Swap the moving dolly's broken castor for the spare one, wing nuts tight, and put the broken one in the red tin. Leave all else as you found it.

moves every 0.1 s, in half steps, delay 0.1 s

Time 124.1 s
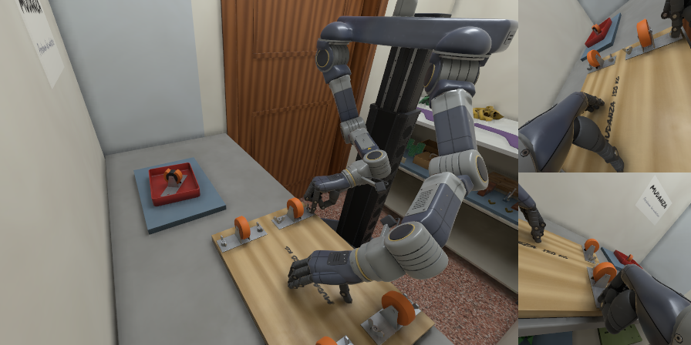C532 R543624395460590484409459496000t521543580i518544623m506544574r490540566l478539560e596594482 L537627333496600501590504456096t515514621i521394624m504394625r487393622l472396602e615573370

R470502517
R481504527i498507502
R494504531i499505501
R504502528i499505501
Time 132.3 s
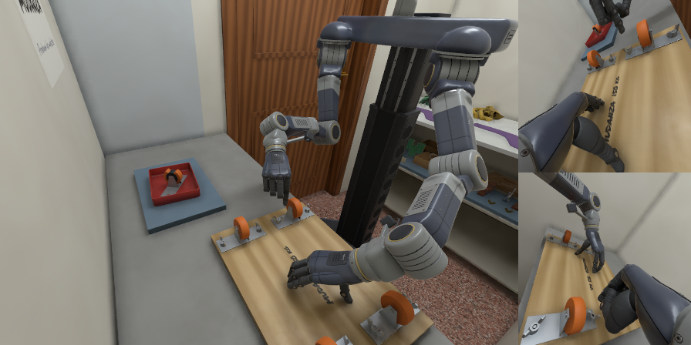C532 R519609384513593467502466406000t521544581i517548624m506544574r490540566l478539560e563592472 L537627333495600501590505456096t515516621i521394624m504393625r487393622l472396602e616573370

R477514483502466499500
R481512486502468499500
R484510488500474500500
R489506492500486500500
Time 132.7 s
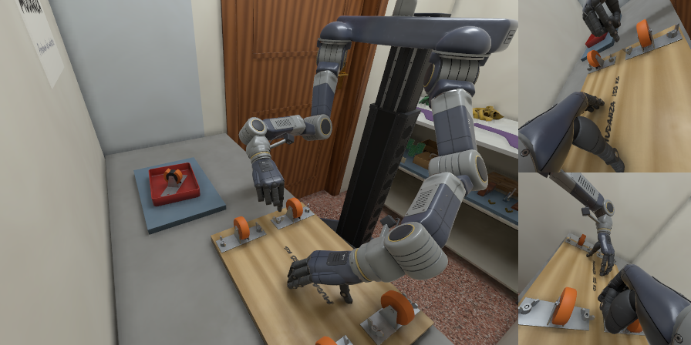C532 R515611381521594472525467409000t521544581i517548624m506544574r490540566l478539560e551583465 L537627333495600501590505456096t515516620i521394624m504393625r487393622l472396602e616573370

hold
Lm498498502
R500502500500500500500
hold
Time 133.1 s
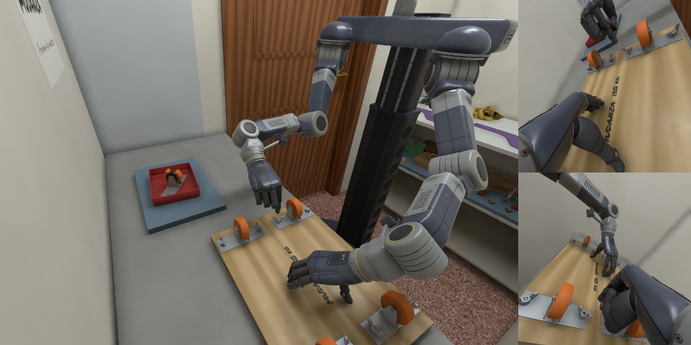C532 R514612380522594473529467410000t521544581i517548624m506544574r490540566l478539560e550582465 L537627333495600501590505456096t515517620i521394624m504394625r487393622l472396602e616573370

R498506501
R497520502
R497536502 Lm497498501
R497546502
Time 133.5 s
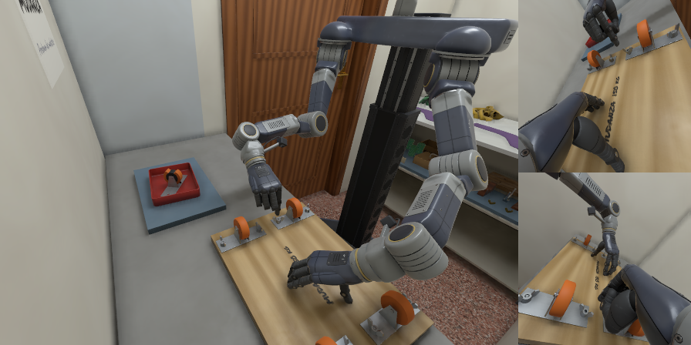C532 R514616381522594473529467410000t521544581i517548624m506544574r490540566l478539560e549583465 L537627333495600501590505456096t515516621i521394624m504394626r487393622l472396602e616573370

R497546502
R497536502
R497524502
R490514510
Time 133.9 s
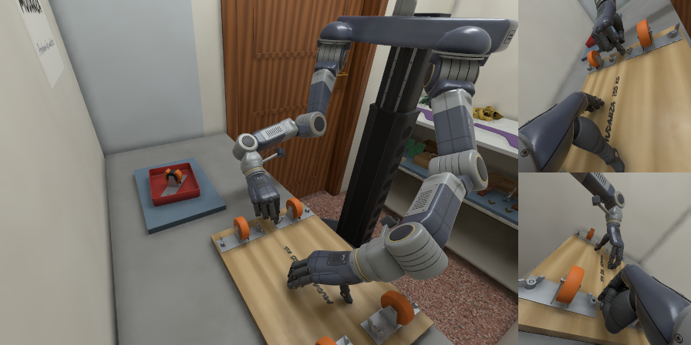C532 R514623381522594473529467410000t521544581i517548624m506544574r490540566l478539560e549583466 L537627333495600501590505456096t515517620i521394624m504394625r487393622l472396602e616573370

R484506520
R487502530 Lt499499500m497498501
R495500532
R510500526i500498499
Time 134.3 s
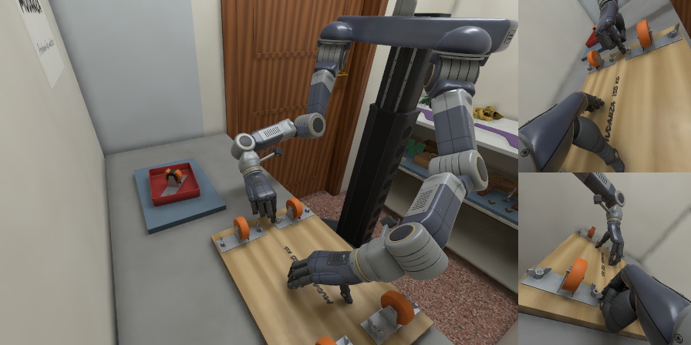C532 R512624386522594473529467410000t521544581i517551626m506544574r490540566l478539560e548585468 L537627333495600501590505456096t515516620i521394624m504393625r487393622l472396602e616573370

R525502516e530518509 Lt499500500
R535502501i500497499 Lm497498501
R540502489i501493498
R536502478
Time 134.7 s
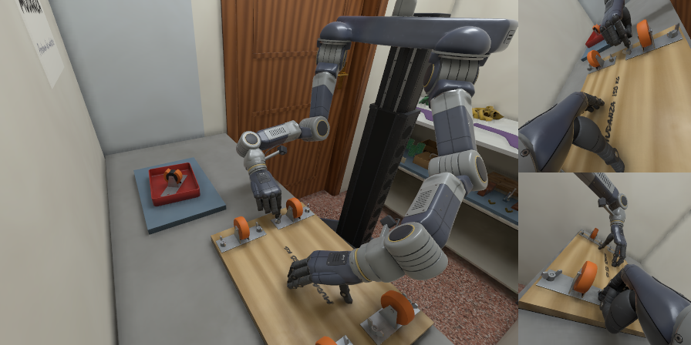C532 R517624388522594473529467410000t521544581i517547624m506544574r490540566l478539560e554589471 L537627333495600501590505456096t515517620i521394624m504394625r487393622l472396602e616573370

R523500467
R506500465i500503501
R490500469i499503501
R471500482i499503501
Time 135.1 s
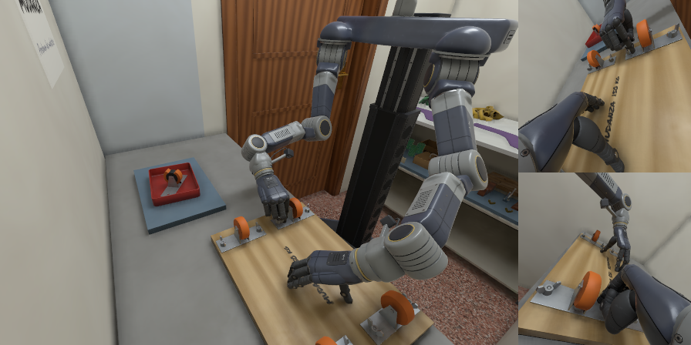C532 R520624382522594473529467410000t521543581i518543623m506544574r490540566l478539560e555588469 L537627333495600501590505456096t514516620i521394624m504393625r487393622l472396602e616573370

R460500495
R459500509i499503501
R462500521i499504501
R474502531i499504501
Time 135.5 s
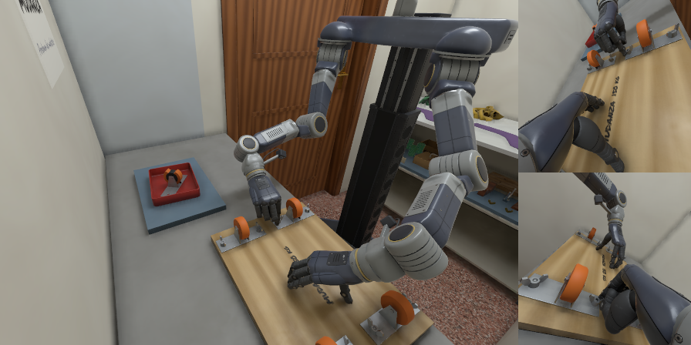C532 R513624383522594473529467410000t521544581i517548625m506544574r490540566l478539560e549584467 L537627333495600501590504456096t515516620i521394624m504393625r487393622l472396602e616573370

R490502535 Lm497499501
R508502530
R524502519
R536502503
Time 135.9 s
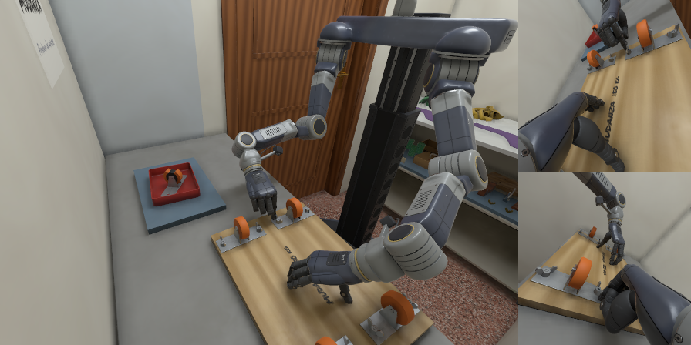C532 R513624388522594473529467410000t521544581i517549625m506544574r490540566l478539560e550587470 L537627333495600501590504456096t515517620i521394624m504394625r487393622l472396602e616573370

R540502489
R535502476 Lm497498502
R521500468
R505500468i499505502
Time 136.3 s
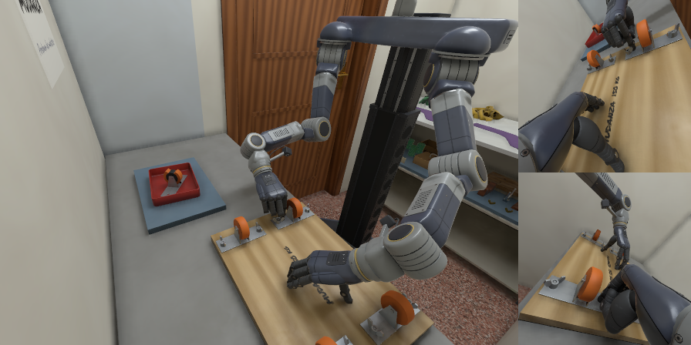C532 R520624385522594473529467410000t521544581i518545623m506544574r490540566l478539560e555589470 L537627333495600501590504456096t514517620i521394624m504394625r487393622l472396602e615573370

R490500469i499505502
R471500482
R463500495i499504501 Lm498499502
R463502507
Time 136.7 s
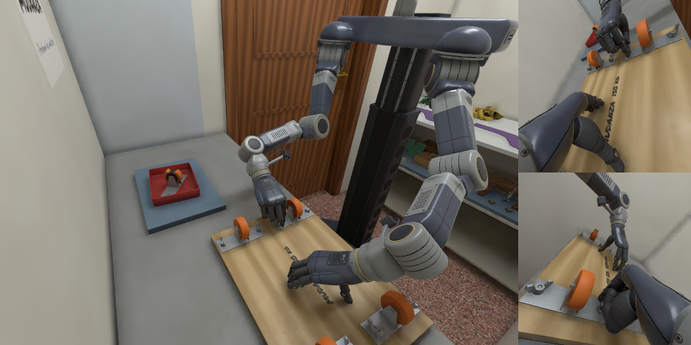C532 R517624381522594473529467410000t521544581i517549625m506544574r490540566l478539560e552586468 L537627333495600501590505456096t514516620i521394624m504393625r487393622l472396602e616573370

R469502515i500502501
R477500517
R486502517i500499500
R492502511
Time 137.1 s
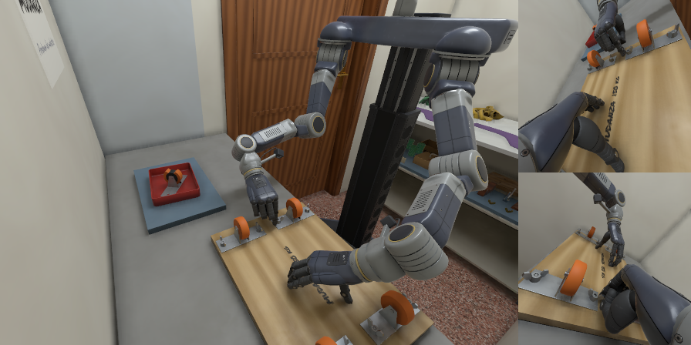C532 R512624383522594473529467410000t521544581i517554626m506544574r490540566l478539560e548584467 L537627333495600501590505456096t515516620i521394624m504393625r487393622l472396602e616573370

Ri501494498
Ri501496499
Ri501495499
hold
